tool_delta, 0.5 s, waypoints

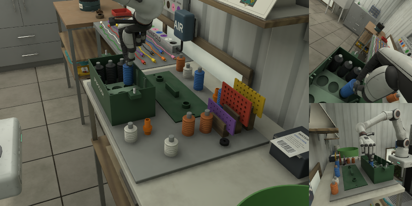R -97 455 1056, -5 99 9, -38 -10 92, 2, tips 22 50 176, 23 81 178, 10 64 89, -14 60 79, -31 60 72. Base. Camera 612, 0 52 85, 100 0 0

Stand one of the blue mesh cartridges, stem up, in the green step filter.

R500498523500500500498t500512497i502488496m500500500r500500500l501500500 B500500500
